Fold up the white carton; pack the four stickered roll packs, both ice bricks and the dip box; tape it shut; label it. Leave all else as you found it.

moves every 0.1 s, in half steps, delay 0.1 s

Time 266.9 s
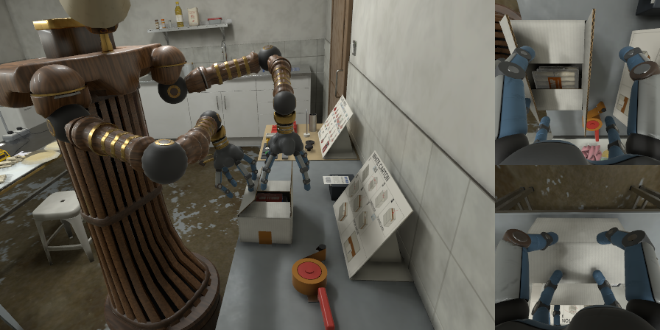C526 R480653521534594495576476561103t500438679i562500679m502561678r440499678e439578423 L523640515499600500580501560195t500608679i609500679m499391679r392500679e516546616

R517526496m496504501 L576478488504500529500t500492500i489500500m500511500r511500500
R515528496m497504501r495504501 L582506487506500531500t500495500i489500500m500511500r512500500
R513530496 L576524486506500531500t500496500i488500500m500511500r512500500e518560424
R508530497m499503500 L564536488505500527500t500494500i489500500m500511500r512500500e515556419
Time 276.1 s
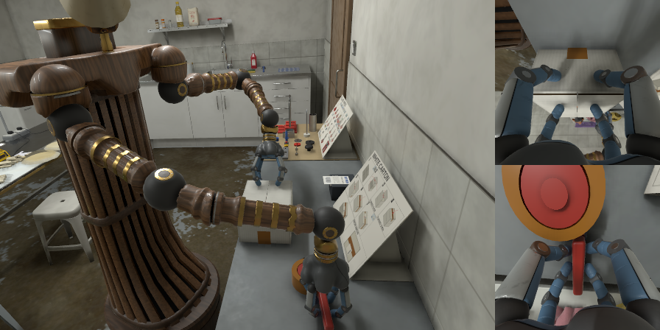C526 R536690407500600500569500428039t500474679i533500679m500533679r474500680e435597424 L507666547493585448579537549091t500555679i555500679m500444679r445500679e480579679

Rt500506500r500500499
Rt500505497i492500497m500492497r509500496
Rt500511493i481500491m500480491r520500490
Rt500517489i472499486m499471485r527500484 Lm506499501
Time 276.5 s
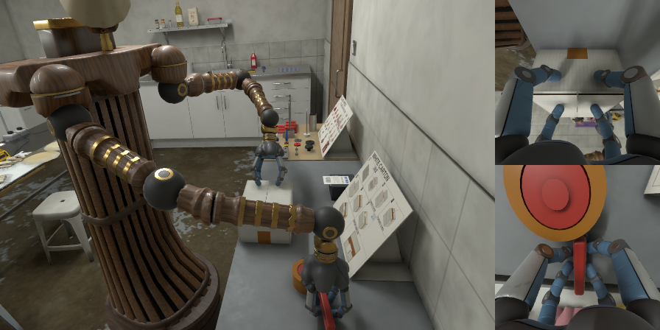C526 R536690407500600500569500428034t500479679i533501679m501533679r477500678e435597424 L507666547493585448579537549091t500555679i555500679m500444679r445500679e480579679

Rt500519488i471498484m498470484r528501483
Rm496473485r525504484
R498494502498500500500t500521486i471495483m495470482r527505481
R497476508488500498500t500524484i467494480m495467479r530506478e500484488 Lr503504500
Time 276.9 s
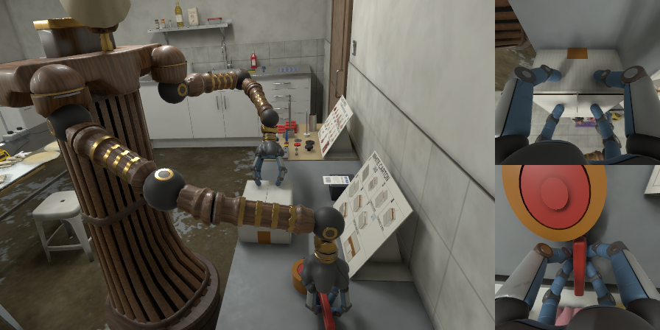C526 R536690407500600500569500428027t500481677i528503677m503527677r484497676e435597424 L507666547492585448579537549091t500555679i555500679m500444679r445500679e480579679

R498456516478500499500t500526482i464494477m495464476r534506475e495468479
R496448518474502501500i465493477
R497448520473502503500i465492477m494464477r534507475 Lm506499500
R498448518475500503500m494465477
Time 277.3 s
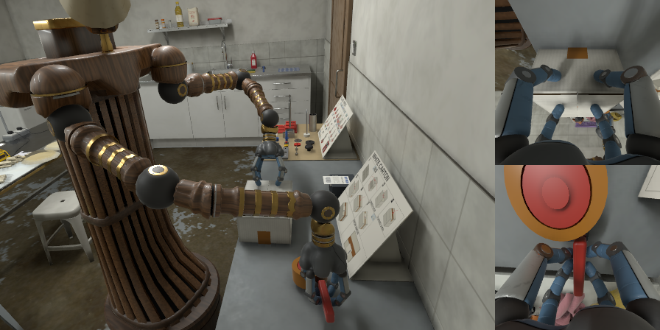C526 R536682409501599485569489429026t500481677i527504676m503527676r484497676e433592419 L507666547492585448579537549091t500555679i555500679m500445679r445500679e480579680

R498448516478500501500
R497444510486500502500i465490477m493465477r533509475e515466508
R497436504496498503500e511464506 Lm506500501
R496432499e504466499 Lr502504500
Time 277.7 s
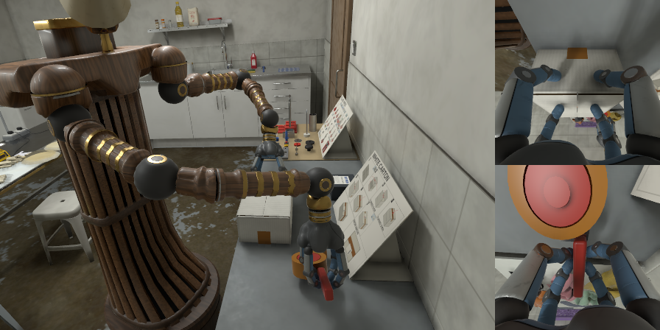C526 R536671412500595469569477432025t500481677i527503677m503526676r484496676e434584418 L507666547493585448579537549091t500555679i555500679m500444679r445500679e480579679

R490434501502496500500t501526482i464489476m492467478r533511475e497470490
R478440501501494492500e469472462
R463450505500490482500t501526482i464487476m492467479r533512475e442476436 Lm506501501
R451470504499488476500e421490425 Lr502504501
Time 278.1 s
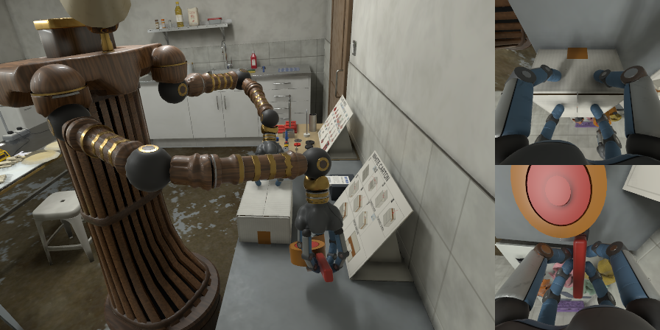C526 R535657412503594467571475434025t500481677i527503677m503526675r484496676e431577412 L507666547492585448579537549091t500555679i555500679m500444679r445500678e480579679

R449486505498488469500e409502426
R447494505496486465500t501526482i464486475m490467479r533513475e404516431
R441498506497484461500e392522433
R434502508496482457500e379532438
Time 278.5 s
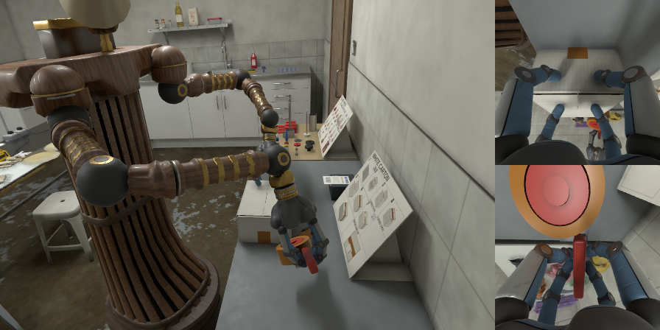C526 R525653413529589464569455443025t500481677i527502677m504526675r485496675e410576395 L507666547493585448579537549090t500555679i555500679m500445679r445500679e480579680

R428504509494480455500t501527481i464485475m489467479r533514475e366546444
R428504511494480453500t501527481i464485475m488467479e362564458
R430502511496482453500t501527481i464484475e357578471
R434502510494482455500t501526482m487467479r532514475e356588487
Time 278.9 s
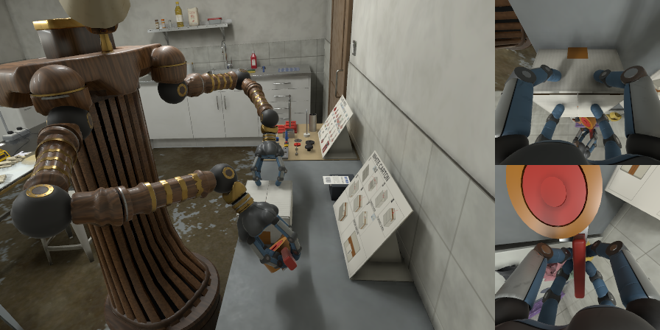C526 R511653415562571466556430456025t500481677i528502677m505526676r485497675e381585383 L507666547493585448579537549090t500555679i555500679m500445679r445500679e480579680

R436504508492482455500t502526482m486467479e354598505
R438504508494482455500t502526482m485467479r532515475e352608525 Lr502503500
R440502508494484457500t502527481i463484474m484467479e355610544
R445504507493486459500t502527482e365608561
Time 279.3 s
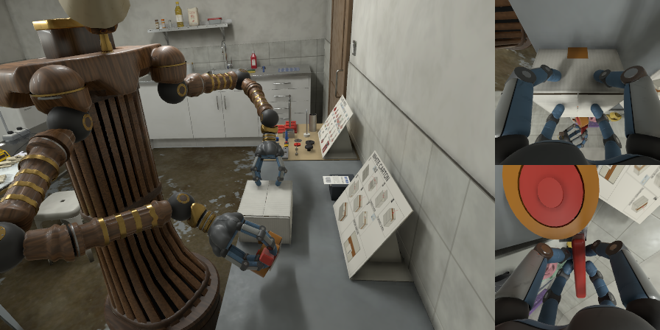C526 R498653417586543472533412467025t500481677i528501677m506526676r485497675e349607384 L507666547493585448579537549090t500555679i555500679m500445679r445501679e480579679

R454506510493486463500t502527481e381606575
R471510518494488467500t502527481i464483474m483467478e417598578 Lr502502500
R488514527496490469500t502527481m482467478r532515475e450592576
R496516530496490471500t502527481e463594586
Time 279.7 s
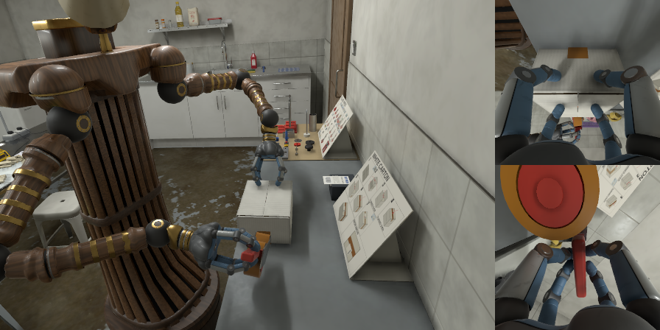C526 R489653420597515480510404475025t500481677i528501677m506526676r485497675e324629398 L507666547493585448579537549090t500555679i555500679m500446679r445501679e480579679

R497512522497492479500t502527481m481467478e475570571 Lm507500501r502501501
R497506510t503527481i464482474e490532533
Rt503527481r532516474e499508508
Rt503527481m480467478e502500500
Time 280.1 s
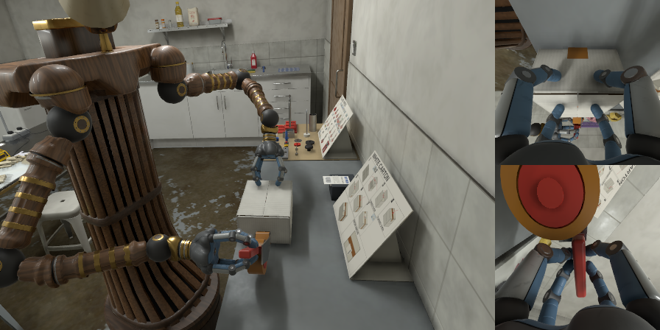C526 R488656425599500485497402478025t500481677i528501677m505526676r485497675e318643412 L507666547492585448579537549090t500555679i555500679m500445679r445500679e480579679

R498496500502500498500t503527481i464481474e502500498 Lm507500500
Rt503527481m479467478
Rt503527481
R502510500508500499500t503527481m478467478r533517474
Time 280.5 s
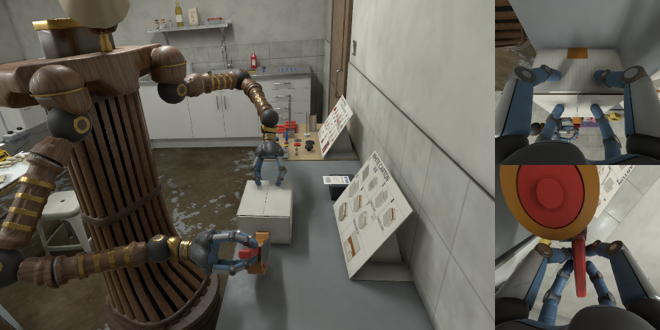C526 R488656425599500485497402478025t500481677i528501677m505526676r485497675e318644411 L507666547493585448579537549091t500555679i555500679m500445679r445500679e480579679

R506530503517498496500t503527481i464480474
R509542507523498495500t503527481 Lm506501500
R509544507525500497500t504527481m477467478
R507532509518500498500t504527481
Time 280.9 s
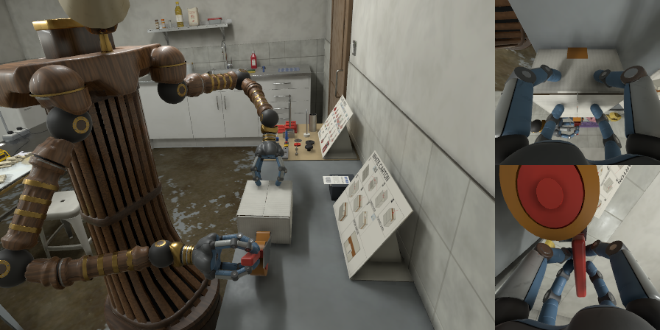C526 R490662426599500486495405469026t500481677i528501677m505526676r485498675e317651420 L507666547493585448579537549091t500555679i555500679m500445679r445500679e480579679

R502514512t504527481m476467477r533518474
R500502514508500499500t504527481 Lm506501501
R499496510514500498500t504527481m475467477e504502503 Lm506502501
R499496506519500496500t504527481e501504506 Lr501502500
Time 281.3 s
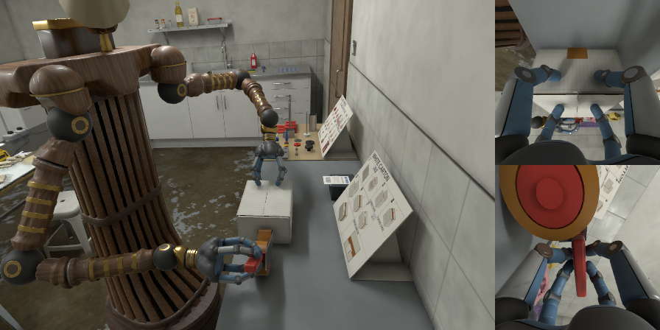C526 R491666429599500486494408460026t500481677i528501677m505526676r485498676e318656426 L507666547493585448579537549091t500555679i555500679m500444679r445500679e480579679

R499498508521498497500t504527481
R501498510523498497500t504527481m473466476
R501496510523500497500t505526482r531516475
R501496510516500498500t505526482m470465475r530514476
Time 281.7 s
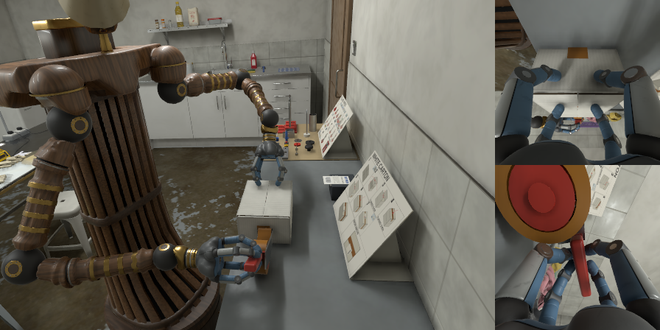C526 R491666429599500486493414449026t500482676i529499677m510527676r487501675e318657428 L507666547492585448579537549090t500555679i555500679m500445679r445501679e480579679

Rt505525482i462483473m468464475 Lr501501501
R501498510506498499500t505525483r528512478
Rt505525483i461484473
Rt506525482i461484472m467464474
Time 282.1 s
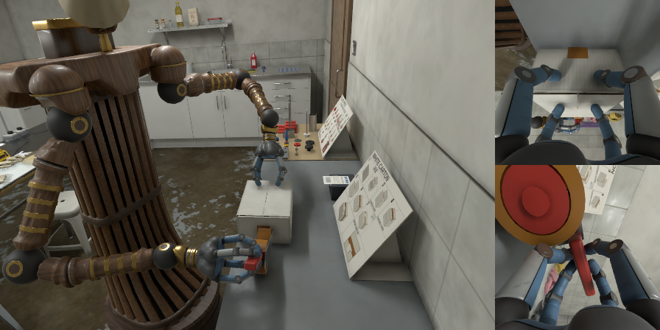C526 R491666429599500486492417444025t500482676i530498677m513527676r488502674e318657428 L507666547492585448579537549090t500555679i555500679m500445679r445501679e480579679

R501498510510500497500t506525483r527511479 Lr501500501
R499498510523500495500t506525483i460485472m467463474
R499498510531498496500t500524484i461502474m486463475r530498475
R501496508533498496500
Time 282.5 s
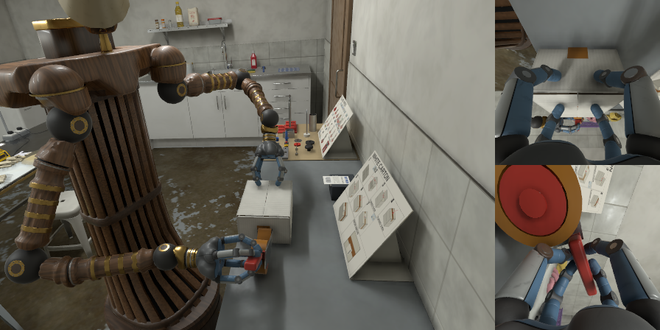C526 R491666428599500486491421439025t500483676i530497677m515527676r489503674e317659431 L507666547492585448579537549090t500555679i555500679m500445679r445500679e480579679

R501496508525500495500
Rm480463477r525498479
hold
hold
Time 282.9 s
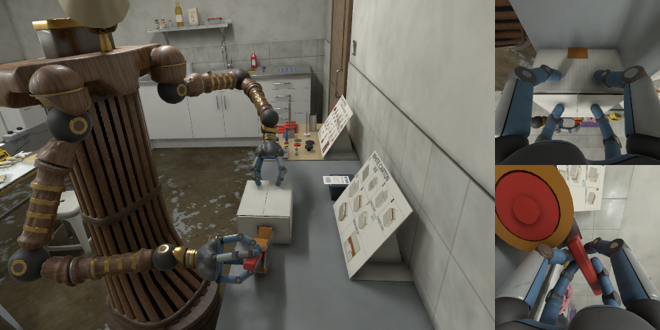C526 R491666428599500486490430430023t500485675i531498677m521527675r493502671e317660433 L507666547493585448579537549090t500555679i555500679m500445679r445500679e480579679

R503496510521500497500
R502496512533500494500 Lr500500501
R500496514525500495500 Lm505501500
Lr500500501
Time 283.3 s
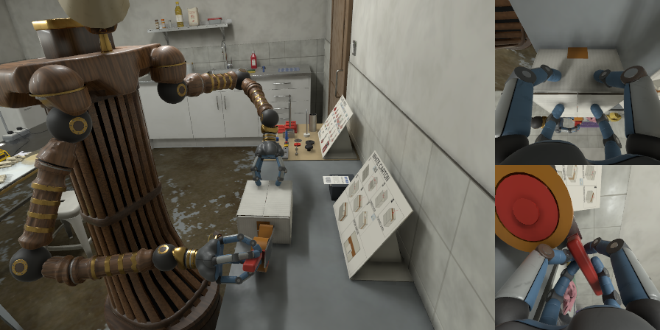C526 R491666428599500486489437423022t500485675i531498677m522527674r493503671e317661435 L507666547493585448579537549090t500555679i555500679m500445679r445500679e480579679

hold
Lm505501501
Li500499500
R500490518
R498486518506500499500
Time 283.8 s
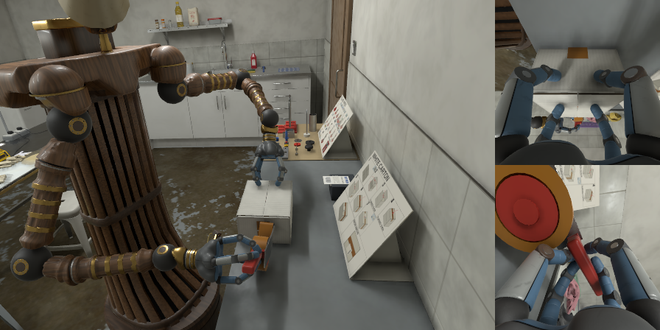C526 R490666428599500485488439422021t500486675i531498677m523526674r493503671e317662436 L507666547492585448579537549090t500555679i555500679m500445679r445500679e480579679

R498482518
R500480518
R502478516510498497500 Lm505501501r501501500
R502476516
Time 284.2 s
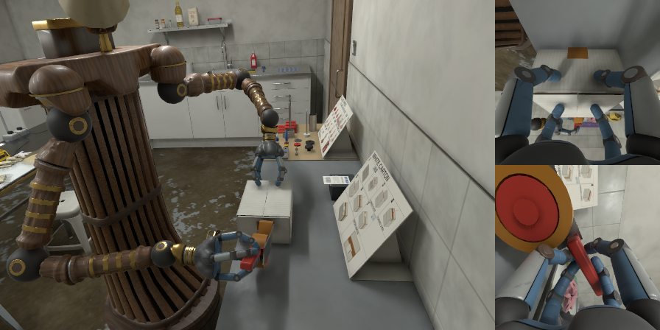C526 R490663428599500484488438422021t500486675i531498677m523526674r493503671e316660433 L507666547492585448579537549090t500555679i555500679m500445679r445500679e480579679

R502474516510498497500
R502472518
R502464518500498500500e509478461 Li499499500
R499458504486500502500e511464445 Lr502502500
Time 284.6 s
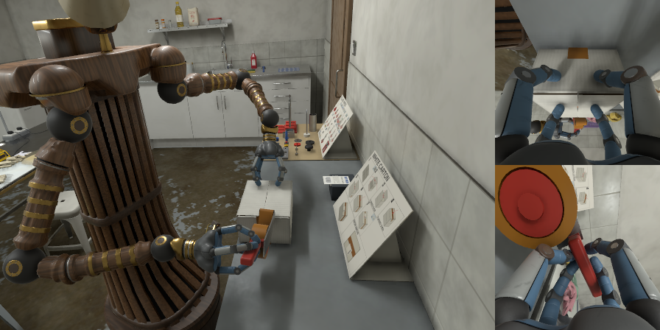C526 R490658430599500485488440421020t500485675i531499677m521524674r493502671e317658429 L507666547492585448579537549090t500555679i555500679m499445679r444499679e480579679

R500456502480500501500e512460443 Li500501500
R498454500480500501500e513460447 Li500501500
R498454502479500503500e515458447 Lr503503500
R500454502477500503500
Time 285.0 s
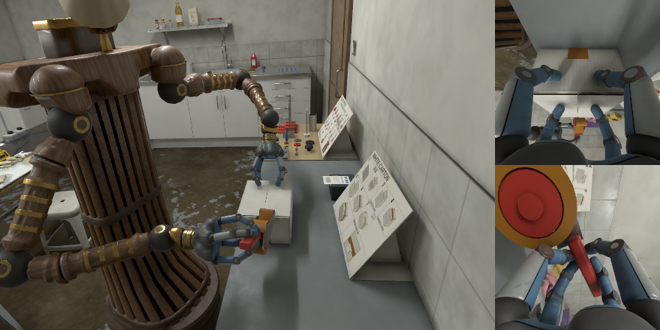C526 R490648430599500485490427432020t500485675i531499677m521524674r493502671e319649417 L507666547492585448579538549090t500555679i555500679m499445679r444499679e481579679

R500456502477500503500 Lm506501501r503503500
R499450508475500503500 Lr504503500
R502422529459500505500e549420422
R507394553442500509500e584386400 Lm506501501
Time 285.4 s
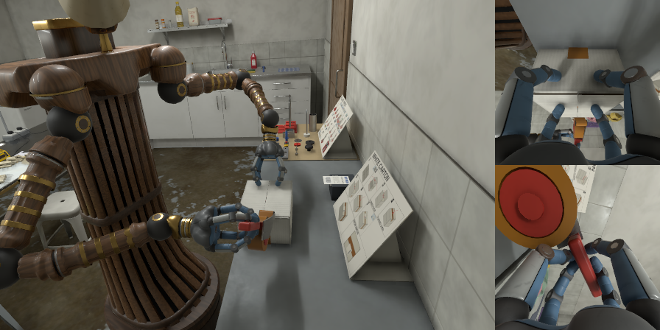C526 R490638432599500485492414450020t500485675i531499677m521524674r492501671e323639405 L507666547492585448579538549090t500555679i555500679m500445679r444500679e481579679

R512392576434500510500e613384410
R513400588432500509500 Lm506500501
R514416597434500510500 Li500499500
R515432599436500510500e656418478
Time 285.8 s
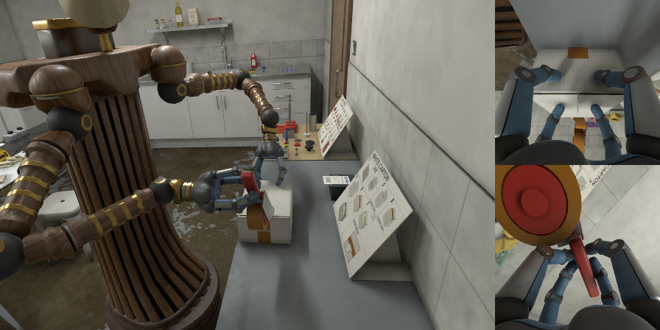C526 R493615449599500486500400500020t500484675i531500677m518524674r492500672e346613386 L507666547492585448579538549090t500555679i555501679m500446679r445500679e481579679

R515446601438502508500e659442501
R516460607438502508500e643502529 Lr504502500
R516472611436500508500e626554557
R515486613436500508500i461497475m487467478r528503478e613582575
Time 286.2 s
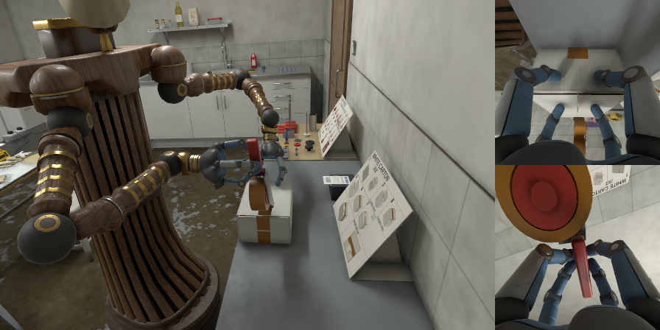C526 R497605472599500486507412547020t500484675i530502677m514524675r490497672e379602386 L507666547492585448579538549090t500555679i555500679m500445679r445500679e481579679

R515496613436502508500e607590591
R513508601445502507500i462495476m491468479r529506478e600552582
R509514582455500506500e591504560 Lr505503500
R504510549471500502500i462493476m493468479r529508477e556490532
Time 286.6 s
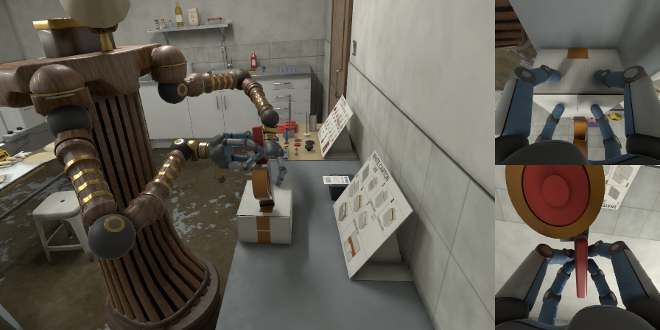C526 R500606496599500485512442581019t500484675i530504677m511523675r490495672e404617404 L507666547492585448579538549091t500555679i555500679m500445679r445499679e481579679

R500502514490500501500e519494511
Rt499522485i462491476m494468479r528509478e500496498 Lr505504500
R497498496498498500500
Rt499522485i462490476m495469479r529510477 Lm506501500
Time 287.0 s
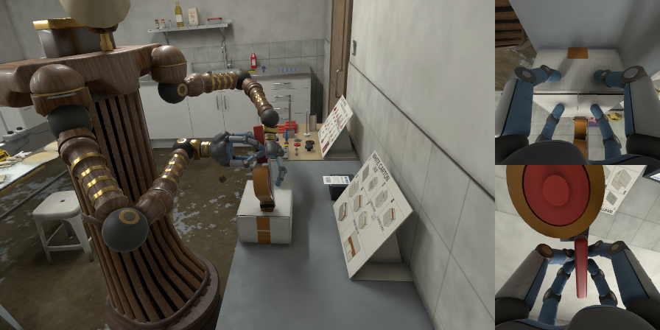C526 R500607499599500485513449585019t500484675i530504677m512523674r490495672e411616409 L507666547492585448579537549090t500555679i555500679m500445679r445500679e481579679

hold
hold
Rt499522485i461489476m493471481r529511477
R498498500498500502500
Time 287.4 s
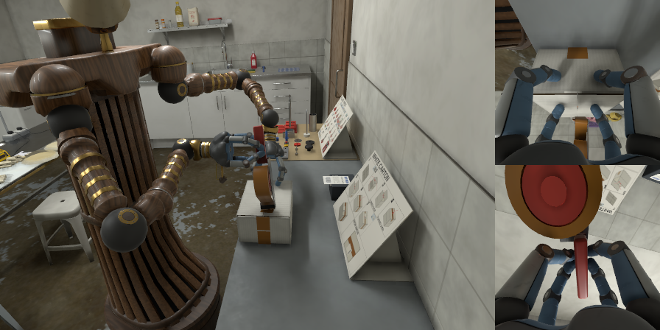C526 R501607499599500486512450586017t500484675i530503677m514522674r490496672e410616408 L507666547492585448579537549091t500555679i555500679m500445679r445500679e480579679

R496498497t499522485i461488475m493471481r529511476
hold
Rt499522484r529511476 Lr505504499
Rt499522485i461488475m492472482
